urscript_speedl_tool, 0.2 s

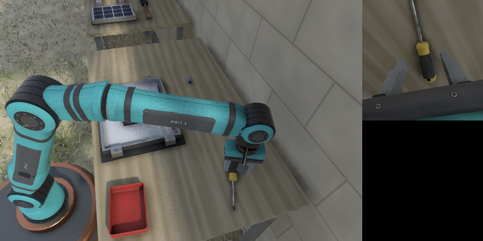R 202 669 384, 0 100 0, -99 0 10, 58. Camera 734, 2 75 66, 100 -3 0

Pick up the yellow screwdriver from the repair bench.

speedl(in_tool([-0.038, 0.002, 0.013, -0.02, 0.23, 0.00]), a=5)
rq_move(120)
